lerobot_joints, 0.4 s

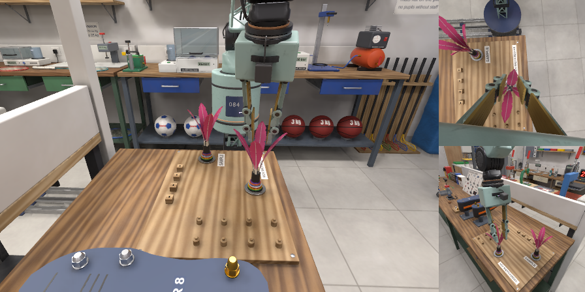R joints 0 46 87 4 61 -169, 827 22 163, -23 6 -97, 22 98 0, 34. Torso joints 167. Camera 1383 -77 411, -89 -1 -46, -2 100 0
{"j1.pos": -0.2, "j2.pos": 46.3, "j3.pos": 86.7, "j4.pos": 3.7, "j5.pos": 60.6, "j6.pos": -169.3, "grip.pos": 20, "t1.pos": 166.8}

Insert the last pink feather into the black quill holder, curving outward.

{"j1.pos": -0.1, "j2.pos": 44.7, "j3.pos": 83.7, "j4.pos": 3.5, "j5.pos": 65.1, "j6.pos": -169.0, "grip.pos": 40, "t1.pos": 166.8}
